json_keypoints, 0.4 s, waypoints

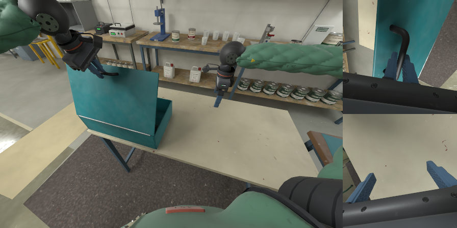R 557 -341 243, 1 0 -100, 90 -44 1, 106. L 639 166 385, 32 -19 -93, -80 46 -37, 12. Base. Head -12 46. Camera 134 -18 623, 68 -14 -72, -21 -98 0
{"right": {"points": [555.9, -341.6, 362.8, 500.1, -313.4, 242.5, 613.2, -369.4, 243.1]}, "left": {"points": [600.8, 189.1, 496.6, 626.5, 173.9, 379.3, 652.3, 159.1, 391.2]}, "base": [0.0, 0.0, 0.000], "head": [-0.209, 0.803]}

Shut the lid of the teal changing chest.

{"right": {"points": [555.8, -341.6, 362.8, 500.0, -313.4, 242.5, 613.1, -369.5, 243.1]}, "left": {"points": [628.0, 173.9, 481.5, 660.4, 155.3, 366.6, 682.7, 142.7, 378.5]}, "head": [-0.208, 0.803]}
